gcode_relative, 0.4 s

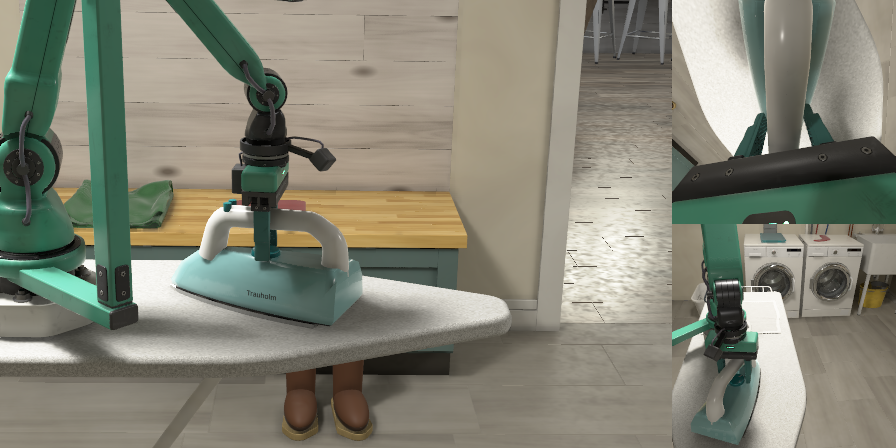R 254 -187 968, 0 0 -100, -79 -61 0, 49. Camera -750 -1281 1475, 69 66 -30, 69 -72 2

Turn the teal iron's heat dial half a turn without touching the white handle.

G91 G1 X0.0 Y0.0 Z0.0 A0.0 B0.0 C-8.4 S36.2
